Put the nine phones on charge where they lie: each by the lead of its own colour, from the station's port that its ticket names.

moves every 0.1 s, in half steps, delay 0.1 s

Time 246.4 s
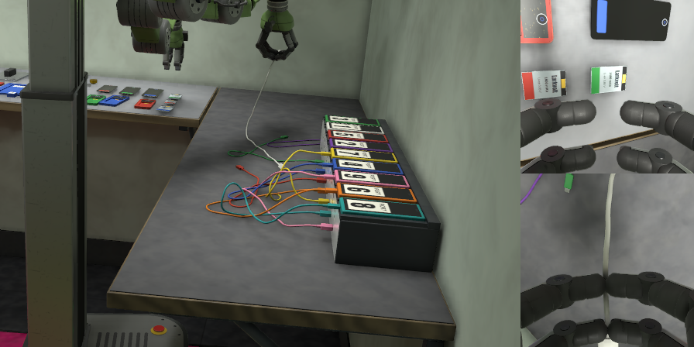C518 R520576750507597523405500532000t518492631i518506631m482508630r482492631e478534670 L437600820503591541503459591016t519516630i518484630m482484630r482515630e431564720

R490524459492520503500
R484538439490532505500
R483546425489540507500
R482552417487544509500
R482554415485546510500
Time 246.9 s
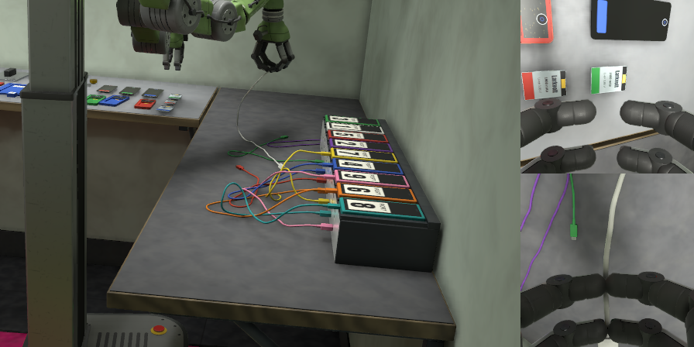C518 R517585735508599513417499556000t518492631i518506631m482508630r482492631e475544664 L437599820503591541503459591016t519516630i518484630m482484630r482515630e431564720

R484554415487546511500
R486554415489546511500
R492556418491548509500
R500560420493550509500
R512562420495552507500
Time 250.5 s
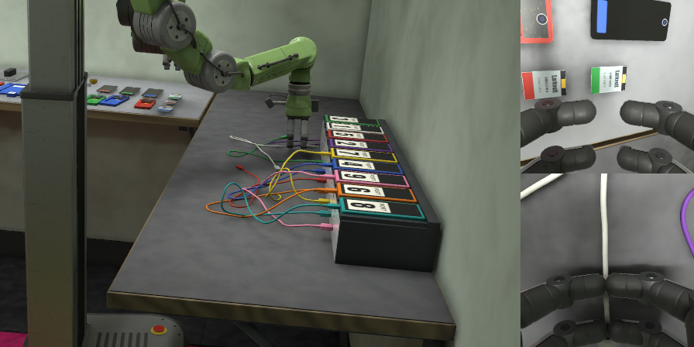C518 R537626689505600498506502600000t518492631i518506631m482508630r482492631e477569638 L437600820503591541503459591016t519516630i518484630m482484630r482515630e431564720

R508500497
R508500497
R510500497
R512500497
R516500498
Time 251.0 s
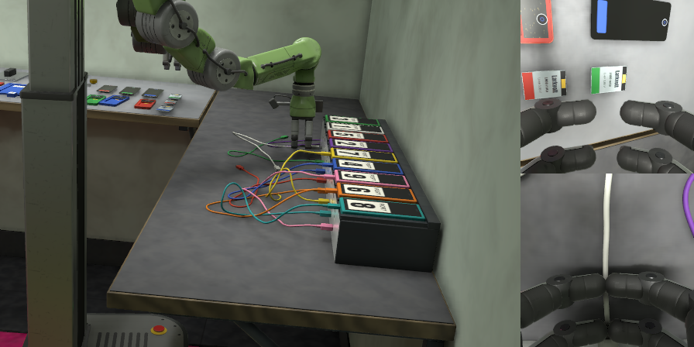C518 R539627689506600498506502600000t518492631i518506631m482508630r482492631e479568638 L437599820503591541503459591016t519516630i518484630m482484630r482515630e431564720

R520500498
R522500496
R524498496
R516500496t500504497r500506497
R510500499t500505497i500492496m500494497
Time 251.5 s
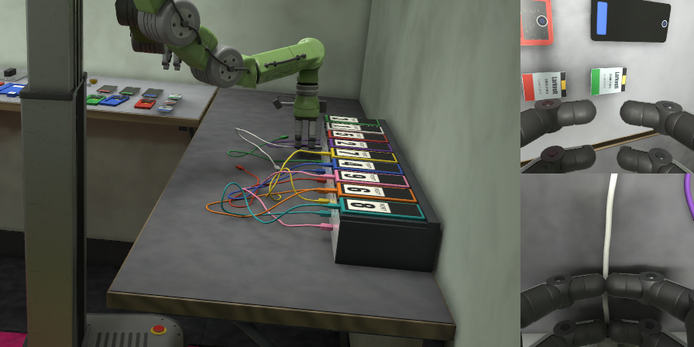C518 R541627689505600498506502600000t518492631i518506631m482507630r482492630e481567639 L437599820503591541503459591016t519516630i518484630m482484630r482515630e431564720

R502502500i500491495m500493496r500508496
R496502498t500506496i500491494m500492495
R494502499i500490494m500491495r500509495
Rt500507495i500489493m500490494r500510494
R496500498t500508495i500488493r500511494
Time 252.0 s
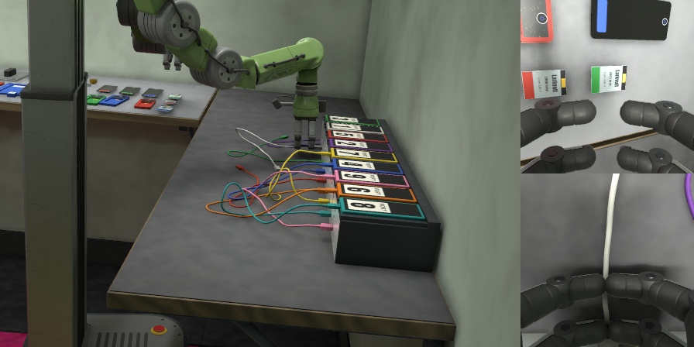C518 R541627689506600498507502600000t518492631i518506631m482507630r482492630e480568639 L438600820503591541503459591016t519516630i518484630m482484630r482515630e431564720

Ri500488492m500489493r500512493
Rt500509494i500487491m500488492
Ri500486491m500487492r500513492
Rt500510493i500485490m500486491r500514491
Rr500515491
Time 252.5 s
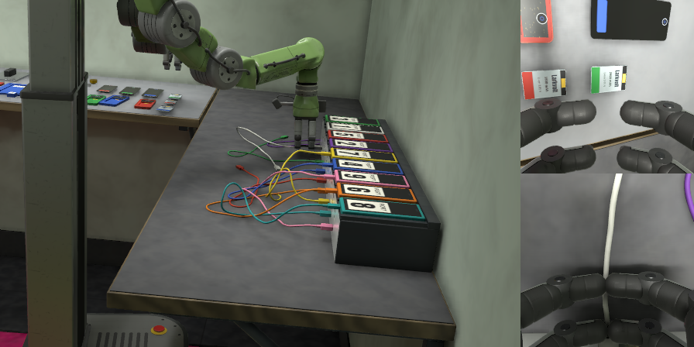C518 R541626689506600498506502600000t518493631i518506631m482507630r482492630e480568639 L438600820503591541503459591016t519516630i518484630m482484630r482515630e431564720

Rt500511493i500484489m500485490r500515490
Rt500511492i500483488m500484489r500516489
Rt500512492i500482488m500483489r500517489
Rt500512491i500481487m500482488r500518488
Rt500513491i500481486
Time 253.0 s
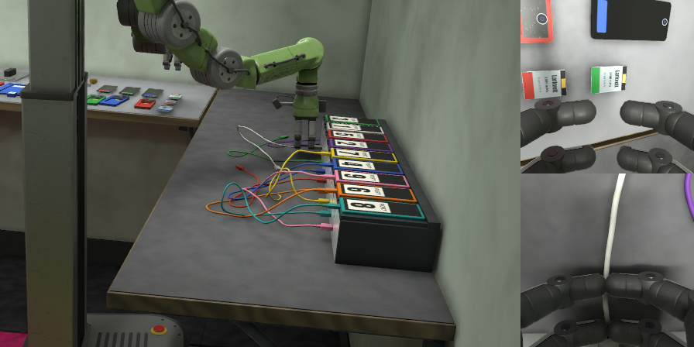C518 R541626689506600498506502600000t518493631i518506631m482508630r482492630e480568639 L437600820503591541503459591016t519516630i518484630m482484630r482515630e431564720

Rt500513490i500480485m500481487r500519487
Rt500514490i500479485m500480486r500520486
Ri500479484r500520485
Rt500515489i500478483m500479485r500521485
Ri500477482m500478484r500522484
